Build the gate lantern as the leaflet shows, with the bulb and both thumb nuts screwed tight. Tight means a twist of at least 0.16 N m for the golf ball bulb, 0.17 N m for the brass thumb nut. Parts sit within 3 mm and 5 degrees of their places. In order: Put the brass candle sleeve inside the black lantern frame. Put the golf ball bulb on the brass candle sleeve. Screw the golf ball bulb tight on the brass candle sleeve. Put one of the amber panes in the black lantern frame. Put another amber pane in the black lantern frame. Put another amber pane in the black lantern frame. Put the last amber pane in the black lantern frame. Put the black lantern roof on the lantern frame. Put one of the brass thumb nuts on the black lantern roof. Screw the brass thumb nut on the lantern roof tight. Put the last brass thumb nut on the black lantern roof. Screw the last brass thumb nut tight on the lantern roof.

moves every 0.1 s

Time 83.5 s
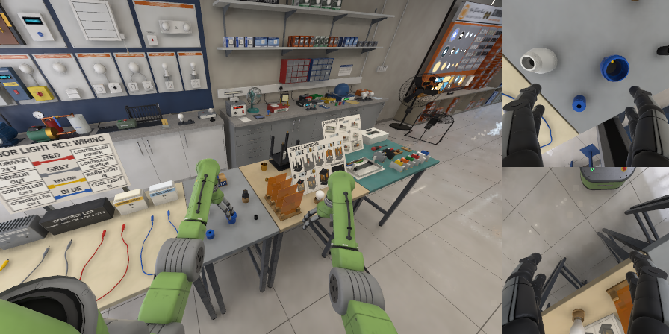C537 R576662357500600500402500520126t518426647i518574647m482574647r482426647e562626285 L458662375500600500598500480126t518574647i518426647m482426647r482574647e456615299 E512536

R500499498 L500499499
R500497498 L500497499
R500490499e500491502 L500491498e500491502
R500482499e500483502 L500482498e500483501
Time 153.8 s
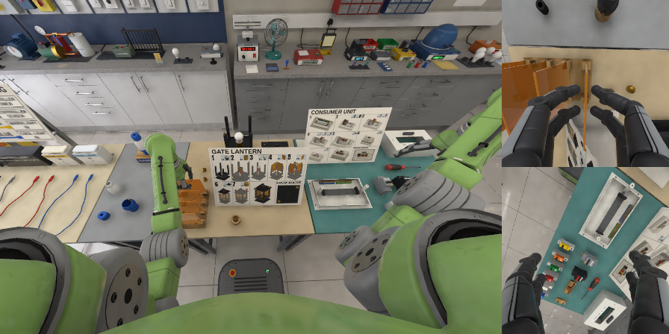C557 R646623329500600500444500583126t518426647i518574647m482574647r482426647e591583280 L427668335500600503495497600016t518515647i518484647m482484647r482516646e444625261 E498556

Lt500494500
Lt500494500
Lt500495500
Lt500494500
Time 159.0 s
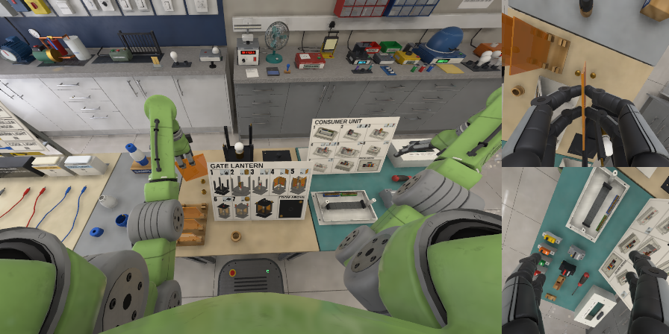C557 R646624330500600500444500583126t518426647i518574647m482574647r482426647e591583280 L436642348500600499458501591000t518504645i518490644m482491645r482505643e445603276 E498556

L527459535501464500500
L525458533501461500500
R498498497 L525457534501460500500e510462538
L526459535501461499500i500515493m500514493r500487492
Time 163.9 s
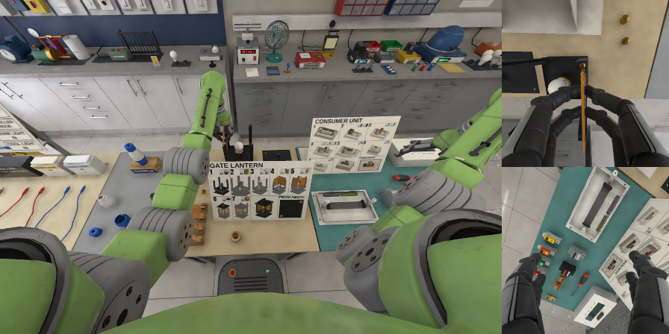C557 R646622329500600500444500583126t518426647i518574647m482574647r482426647e590583280 L466649384502600499400502497000t518504645i518490644m482491644r482505642e457597308 E498556

L499521498
L499516497
L499506498
hold
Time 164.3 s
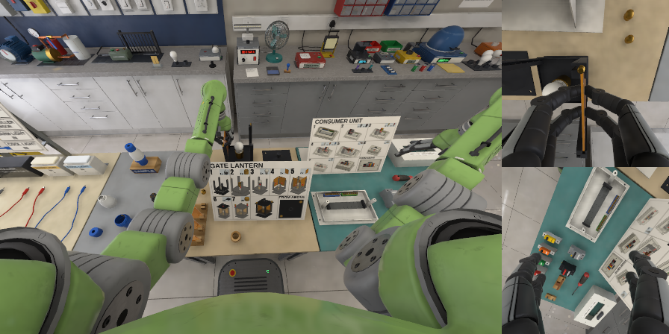C557 R646622329500600500444500583126t518426647i518574647m482574647r482426647e590582280 L466654384502600500400502497000t518503645i518490644m482491644r482505642e457601308 E498556

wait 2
L499501499t500490495i500512495m500510496r500490495
Lt500496498i500504498m500503499r500496498
Lt500501500i500499500m500499500r500501500
R499499499 Lt500501500i500499500m500499500r500501500
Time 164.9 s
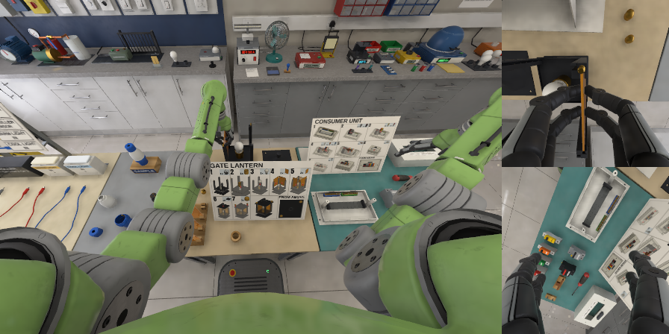C557 R646623329500600500444500583126t518426647i518574647m482574647r482426647e590583280 L466654385502600500400502497000t518505645i518489645m482490645r482506643e457601308 E498556

Lt500502500i500499500m500498500r500502500
Lt500502500i500498500m500498500r500502500
Lt500508500i500494500m500494500r500507501
Lt500511501i500492501m500493501r500510503
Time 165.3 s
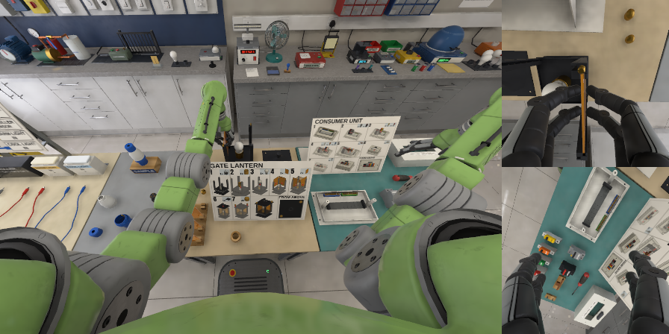C557 R646623329500600500444500583126t518426647i518574647m482574647r482426647e590582280 L466655384502600499400502497009t518510645i518485645m482486645r482510643e457601308 E498556

Li500494501m500495501
Li500498502r500505503
L498496498i500501501m500499501
L499484499t500501500r500501501
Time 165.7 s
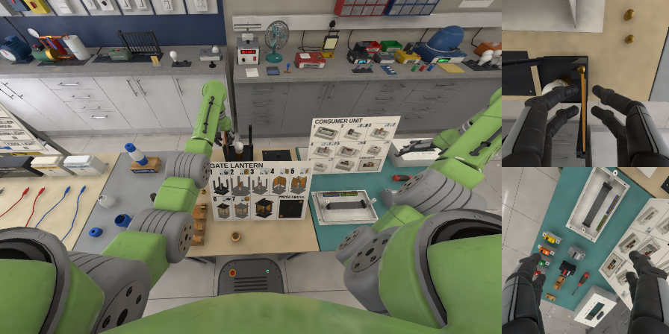C557 R646623329500600500444500583126t518426647i518574647m482574647r482426647e590583280 L466654384502600500400502497020t518517646i518481646m482482646r482517646e457601308 E498556

L499471499500499500500i500501500
L499461499500496500500
L499460498500493501500
L499462499500492501500r500501500
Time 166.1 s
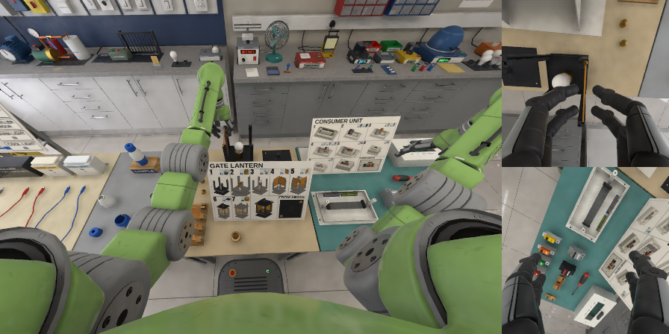C557 R646623329500600500444500583126t518426647i518574647m482574647r482426647e590582280 L466640384501600500400501492020t518518646i518482646m482482646r482517646e457593308 E498556

L499468500500492501500
L499481499
L499493499499498500500
L498500498499499500500
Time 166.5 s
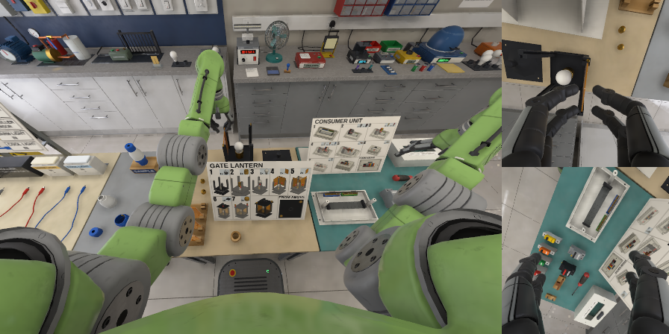C557 R646623329500600500444500583126t518426647i518574647m482574647r482426647e590583280 L466632385500600500401500485020t518518646i518482646m482482646r482518646e457586310 E498556

hold
hold
L499499498
B491500500
B476499500
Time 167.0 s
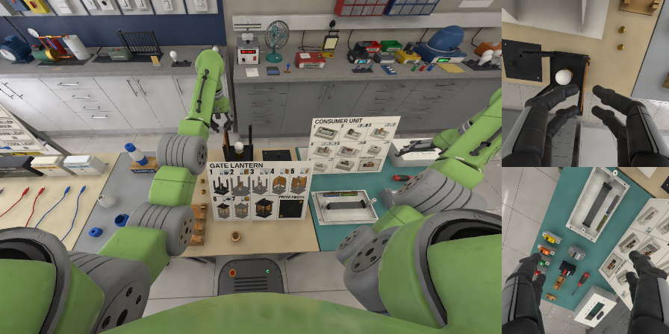C557 R646623329500600500444500583126t518426647i518574647m482574647r482426647e590582279 L466632384500600499401500484020t518518646i518482646m482482646r482518646e458586308 E498556

B460499500
B450498500
B446498499
B450498499
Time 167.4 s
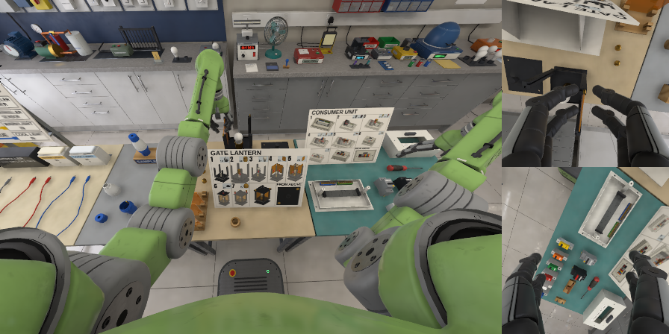C557 R646622328500600500444500583126t518426647i518574647m482574647r482426647e590582278 L466632384500600500401500484020t518518646i518482646m482482646r482518646e458586308 E498556

B461499500
B477500500
hold
hold
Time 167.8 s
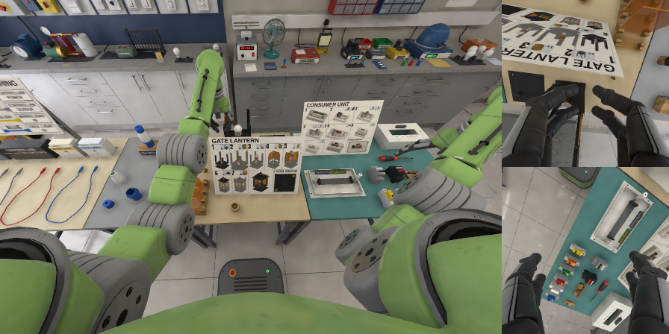C556 R646622331500600501444499583126t518426647i518574647m482574647r482426647e590583285 L466631387500600501401500484020t518518646i518482646m482482646r482518646e457586315 E498556

hold
hold
hold
hold
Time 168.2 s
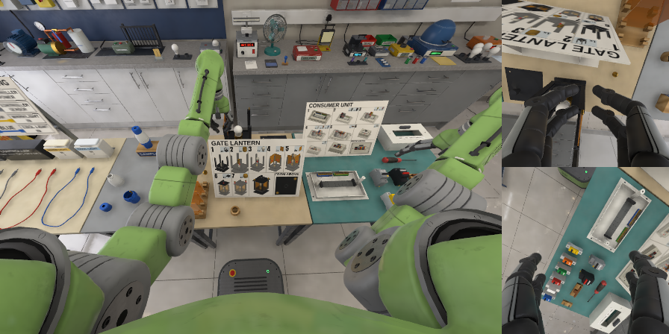C557 R646623328500600500444500583126t518426647i518574647m482574647r482426647e591582277 L466633384500600499401500484020t518518646i518482646m482482646r482518646e458586307 E498556

hold
hold
hold
hold
